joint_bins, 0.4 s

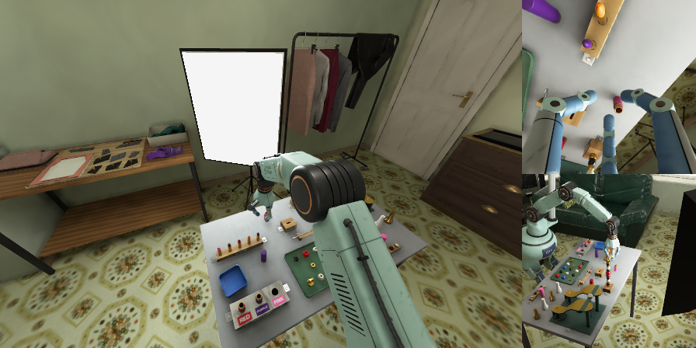R joints -7 40 72 -2 58 -2, 580 69 91, -1 0 -100, 99 17 -1, 41, tips 0 -29 147, 25 14 147, -25 14 147. Torso joints 194. Base. Camera 62 192 709, 79 -16 -59, -20 -98 0

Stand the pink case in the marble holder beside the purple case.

135 154 86 130 143 127 73 128 128 128 128 128 128 128 128 128 128 128 128 128
